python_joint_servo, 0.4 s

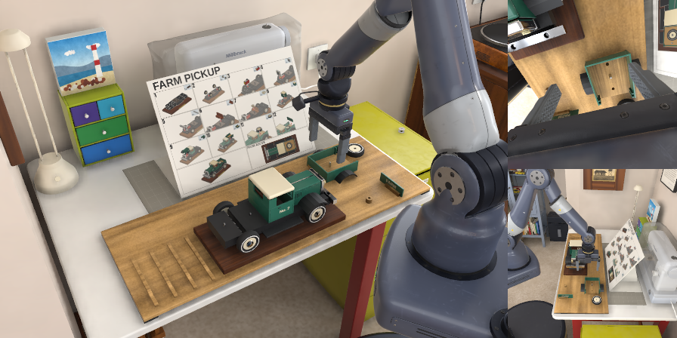R joints 40 39 99 1 42 -95, 375 -258 119, 0 1 -100, 81 -59 0, 102. Torso joints 534. Camera 149 732 822, 31 -73 -61, -92 -39 0
arm.servo_j([0.693, 0.688, 1.729, 0.017, 0.729, -1.651])
arm.gripper.move(0.102)
torso.move(0.534)

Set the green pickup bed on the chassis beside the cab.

arm.servo_j([0.799, 0.837, 1.617, 0.008, 0.688, -1.750])
